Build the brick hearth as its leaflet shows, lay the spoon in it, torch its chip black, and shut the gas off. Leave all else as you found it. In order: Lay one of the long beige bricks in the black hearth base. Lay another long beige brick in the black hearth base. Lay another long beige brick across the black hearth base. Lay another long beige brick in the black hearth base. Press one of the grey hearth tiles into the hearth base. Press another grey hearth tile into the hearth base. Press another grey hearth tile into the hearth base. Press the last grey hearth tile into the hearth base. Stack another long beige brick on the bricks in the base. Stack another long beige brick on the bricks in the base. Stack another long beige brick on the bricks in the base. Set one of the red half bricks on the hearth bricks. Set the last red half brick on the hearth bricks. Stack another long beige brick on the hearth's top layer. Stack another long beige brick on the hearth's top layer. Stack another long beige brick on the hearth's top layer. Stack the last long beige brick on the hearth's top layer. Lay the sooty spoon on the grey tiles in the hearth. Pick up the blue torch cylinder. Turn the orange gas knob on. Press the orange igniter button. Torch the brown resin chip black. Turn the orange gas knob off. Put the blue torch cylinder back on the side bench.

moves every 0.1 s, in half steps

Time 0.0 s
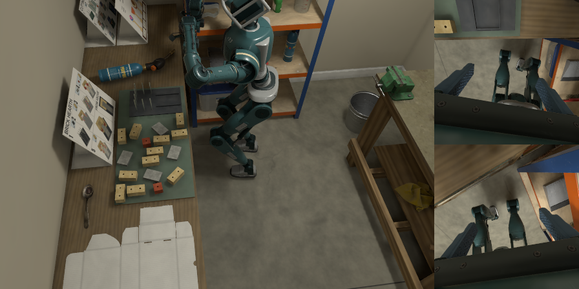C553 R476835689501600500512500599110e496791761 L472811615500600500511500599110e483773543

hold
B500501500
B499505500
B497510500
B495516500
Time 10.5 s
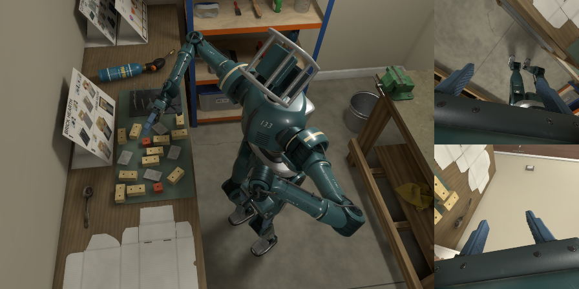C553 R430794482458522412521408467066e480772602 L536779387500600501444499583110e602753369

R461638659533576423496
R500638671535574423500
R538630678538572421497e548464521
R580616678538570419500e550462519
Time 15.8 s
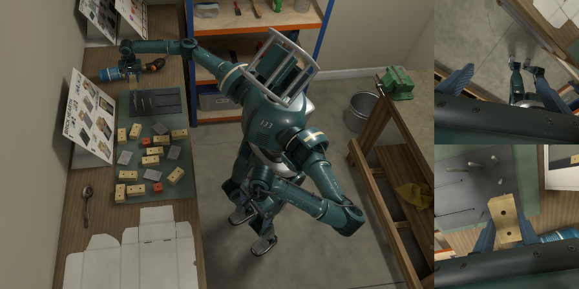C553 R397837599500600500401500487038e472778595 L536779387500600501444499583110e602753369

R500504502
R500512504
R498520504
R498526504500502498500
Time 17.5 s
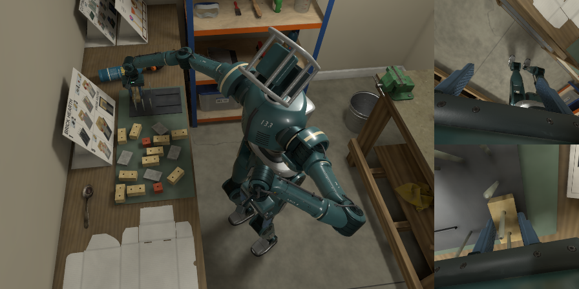C553 R397863600501600500401501488038e468787589 L536779387500600501444499583110e602753369

hold
R500500500
R502488500
R502470500
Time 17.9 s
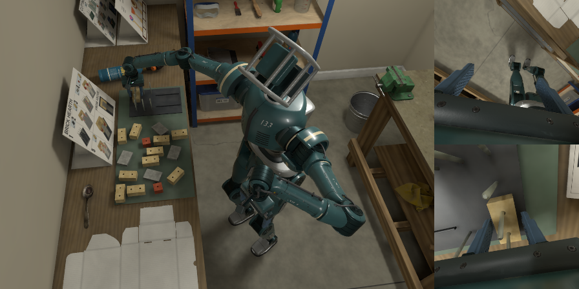C553 R396863600501600500401501488050e468787590 L536779387500600501444499583110e602753369

R500442500
R500410500
R503400492
R506414480500502500500
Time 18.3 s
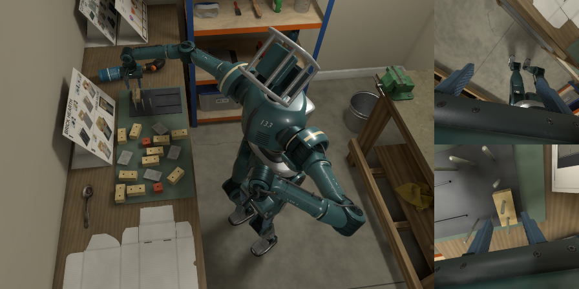C553 R396846599500600500401500488050e471780594 L536779387500600501444499583110e602753369

R506446456500506500500
R507476424500512500500
R510498396498516500500
R513508379498518500500
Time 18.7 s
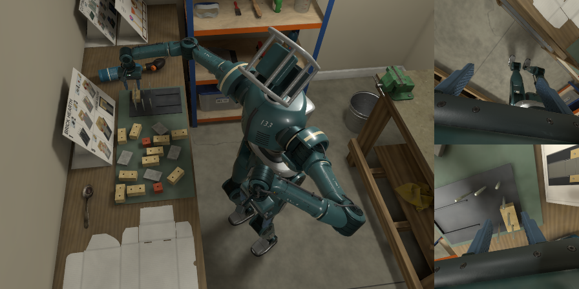C553 R398839588500600500400500494050e473777596 L536779387500600501444499583110e602753369

R514514369500518500500
R512516367500520500500
R512514369498520500500
R512514375498518500500e467520463
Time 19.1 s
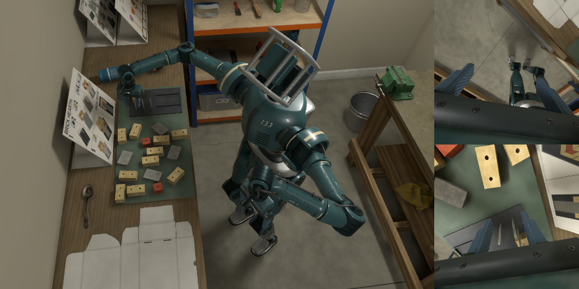C553 R401842557500600501400500509050e469782591 L536779387500600501444499583110e602753369

R512512393498516500500e469518463
R507506424498512500500
R504504458
R501502484500502500500
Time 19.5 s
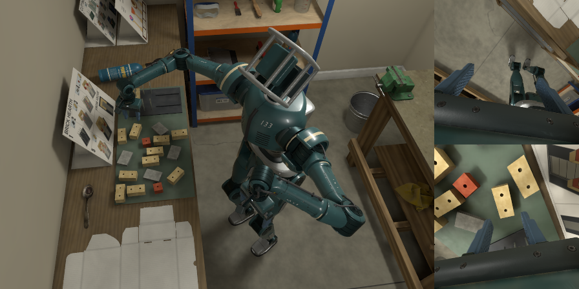C553 R403843540500600500402500517050e464785585 L536779387500600501444499583110e602753369

R500500496
hold
R500500500
R500508500
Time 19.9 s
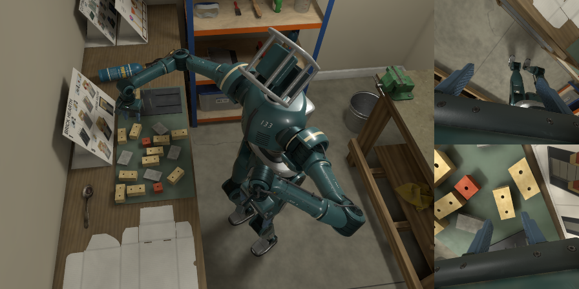C553 R403843540500600500402499518050e464785585 L536779387500600501444499583110e602753369

R500520498
R502540496500500498500
R503562494
R502574496
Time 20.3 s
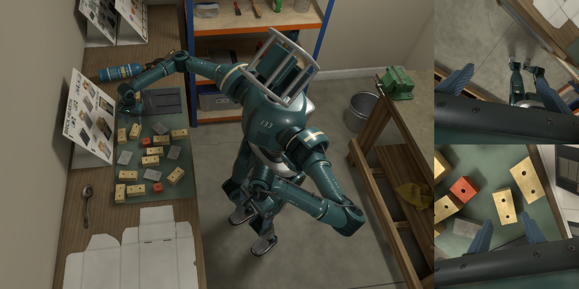C553 R403851539500600500402500518050e463788584 L536779387500600501444499583110e602753369

R500570498
R500556498
R500540500
R500524502
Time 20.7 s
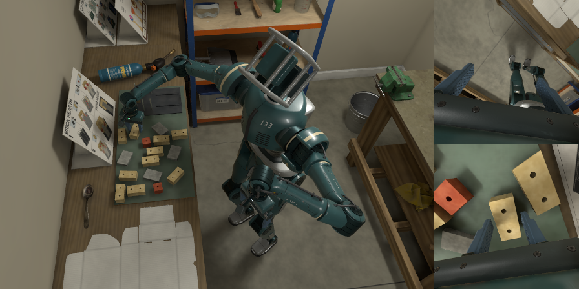C553 R403864539501600500402500518050e463792582 L536779387500600501444499583110e602753369

R500510500
hold
hold
R500500500500500500478
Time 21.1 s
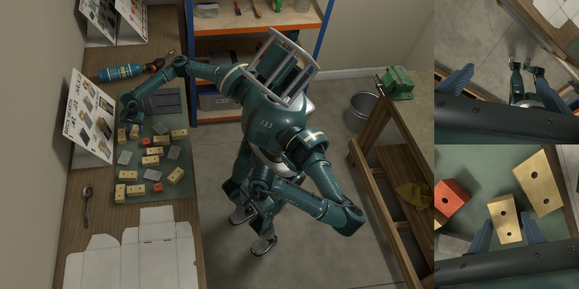C553 R404865538500600500402500518050e463792582 L536779387500600501444499583110e602753369

hold
hold
hold
hold
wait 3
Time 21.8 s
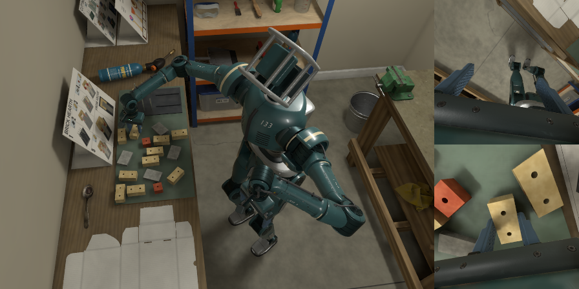C553 R403865539500600500402500518038e463792582 L536779387500600501444499583110e602753369

R500480500
R500456502
R499422506500498500500
R499398516500496500500
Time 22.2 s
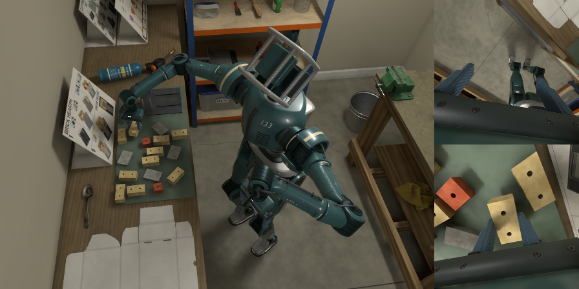C553 R403857539500600501402500517038e464789583 L536779387500600501444499583110e602753369

R496396542500492500500
R496414568500486500500
R491444596500480498500
R489470615500476498500
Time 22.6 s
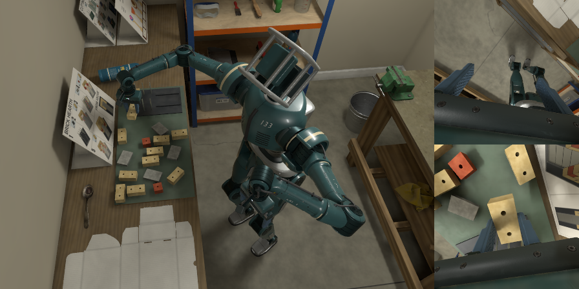C553 R402839552501600500400500508038e467782590 L536779387500600501444499583110e602753369

R488488623500474500500
R489496619500476500500
R491498594502480500500
R492500560502486500500
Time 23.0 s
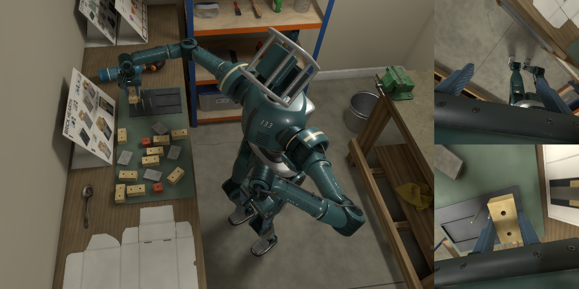C553 R400837576501600500400501491038e472778595 L536779387500600501444499583110e602753369

R497500528
hold
R500498502
hold
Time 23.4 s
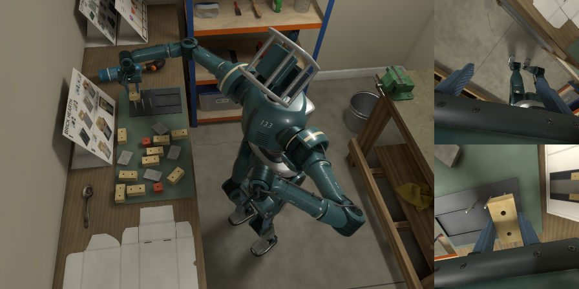C553 R399837580501600501401501488038e473778596 L536779387500600501444499583110e602753369

hold
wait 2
R500498498
R500498496
hold
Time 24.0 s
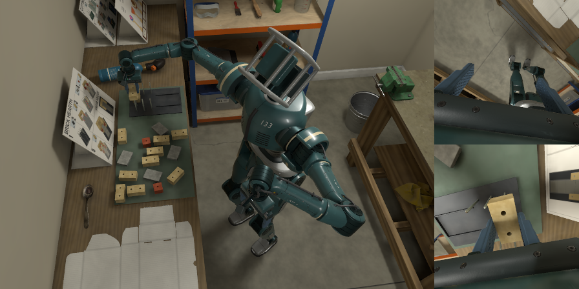C553 R399837580501600501401501488038e472778596 L536779387500600501444499583110e602753369

hold
hold
R500508500
R500516500
R500524500
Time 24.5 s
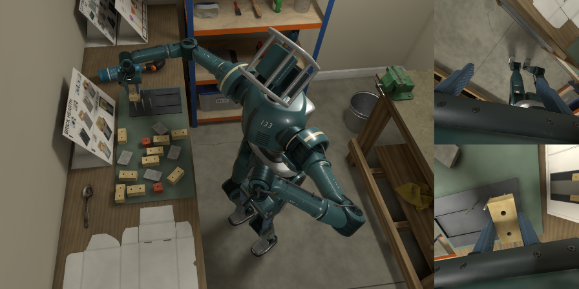C553 R399838579501600501401501488038e472778595 L536779387500600501444499583110e602753369

R500528502500500502500
R500542500
R500556500
R500570500
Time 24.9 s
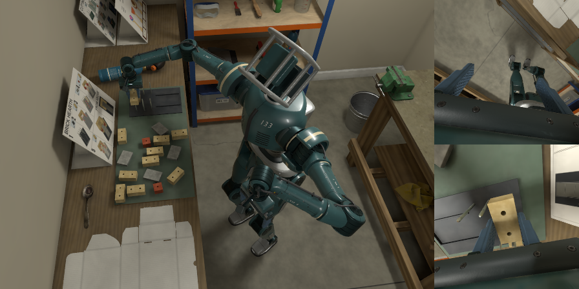C553 R399848580501600501401501488038e472780595 L536779387500600501444499583110e602753369

R500576500
R500562500
R500542500e493510491
R500524500e493502493
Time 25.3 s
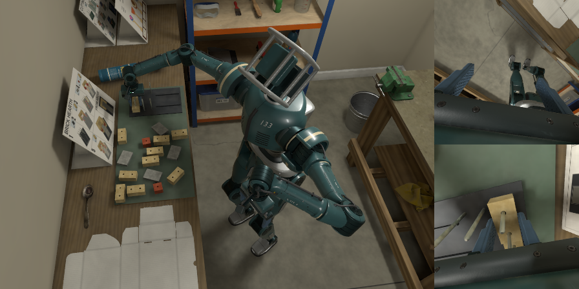C553 R399861580501600501401501488038e470784593 L536779387500600501444499583110e602753369

R500514500
R500506500
R500502500
R500500500500500500500
hold
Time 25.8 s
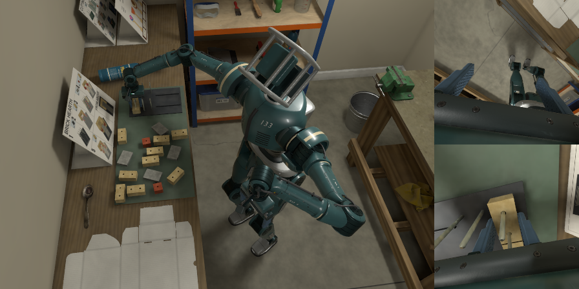C553 R399863580500600500401500488038e470784592 L536779387500600501444499583110e602753369

R500502500500500500512
hold
hold
hold
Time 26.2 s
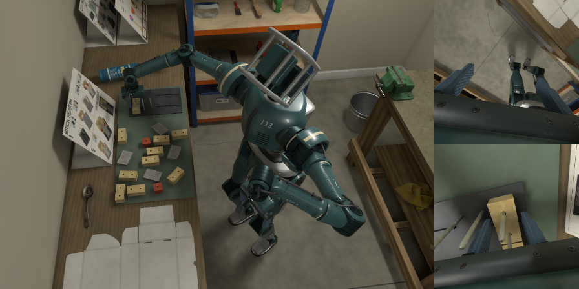C553 R399863580500600500401500488050e470784592 L536779387500600501444499583110e602753369

R500496500
R500484500
R500464500
R500434500
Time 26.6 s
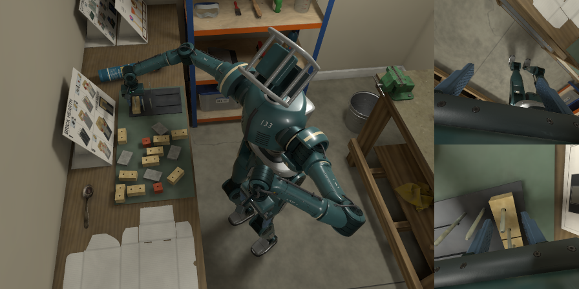C553 R399858579500600500401500488050e470783593 L536779387500600501444499583110e602753369

R502408498
R501406494
R498422484
R491450463
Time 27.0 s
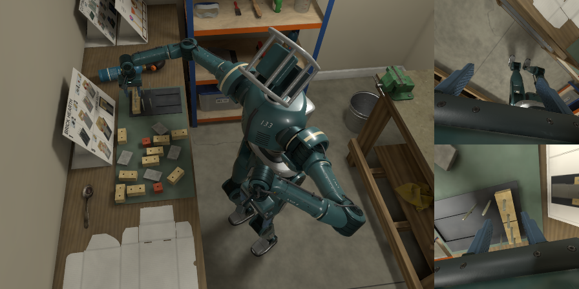C553 R399840577500600500401500488050e472778595 L536779387500600501444499583110e602753369

R484476438500498500500
R478498412
R474508393500498500500
R471514383500498500500
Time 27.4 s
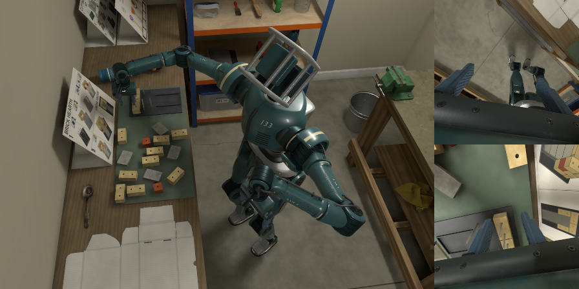C553 R394840558500600500401500486050e466783588 L536779387500600501444499583110e602753369

R471516383500498500500
R472516387500498500500e457518426
R473514397500498500500
R479508424
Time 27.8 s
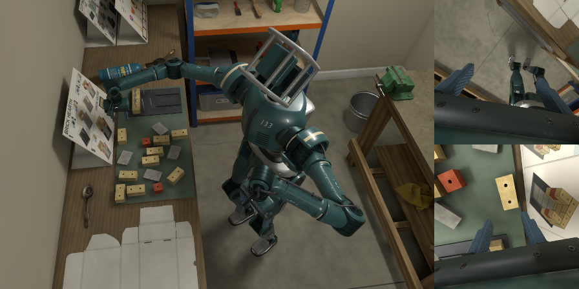C553 R389843535501600501401501485050e456787572 L536779387500600501444499583110e602753369

R489506451500498500500
R494502477
hold
R500500500
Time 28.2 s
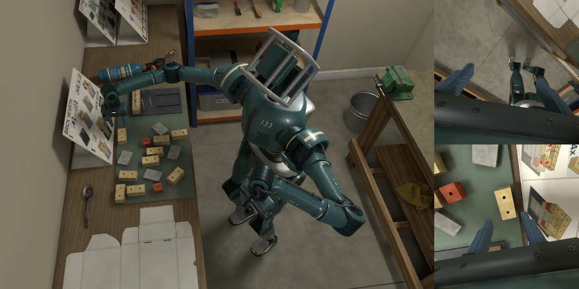C553 R388843530500600501401501484050e454788566 L536779387500600501444499583110e602753369

hold
hold
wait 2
R500502502
hold
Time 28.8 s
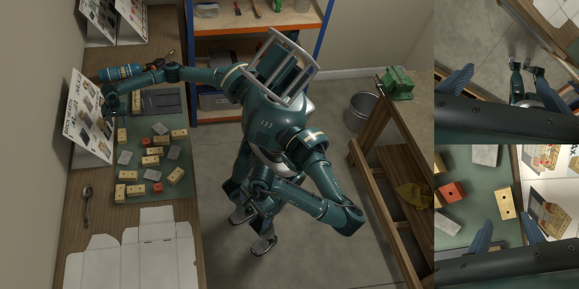C553 R388843531500600501401500484050e454788566 L536779387500600501444499583110e602753369

hold
hold
R500512500
R500528498
R500554498
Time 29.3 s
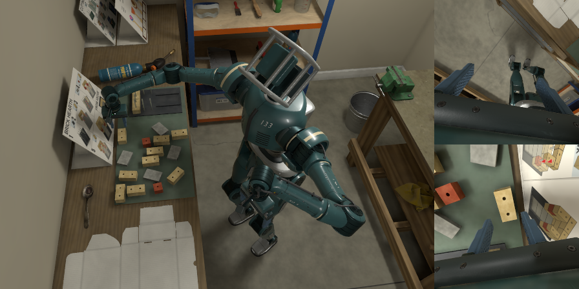C553 R388847530500600500401500484050e454789566 L536779387500600501444499583110e602753369

R500572498
R500574500
R500566500
R500548500
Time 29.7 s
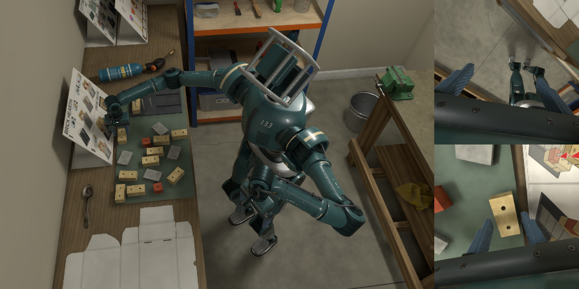C553 R388862531501600501401501484050e455795564 L536779387500600501444499583110e602753369

R500532500
R500514500
R500506500
hold
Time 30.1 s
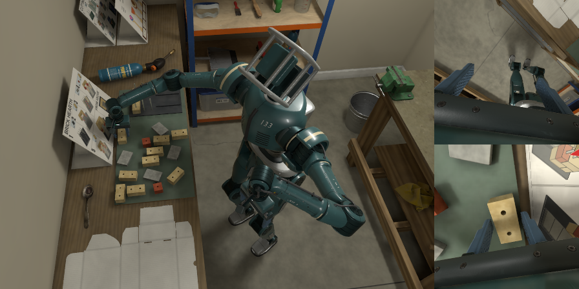C553 R388865530500600501401501484050e455797562 L536779387500600501444499583110e602753369

R500500500500500500478
hold
hold
hold
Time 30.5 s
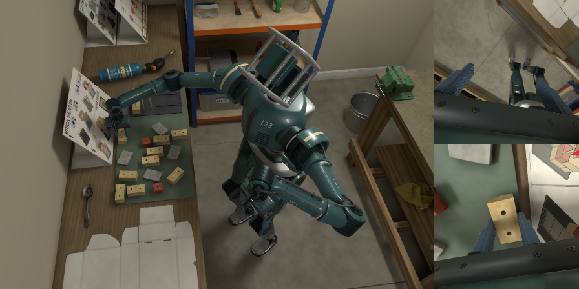C553 R388865530500600500401501484038e455797562 L536779387500600501444499583110e602753369

hold
hold
R500482500
R500458500
R502424504500502500500
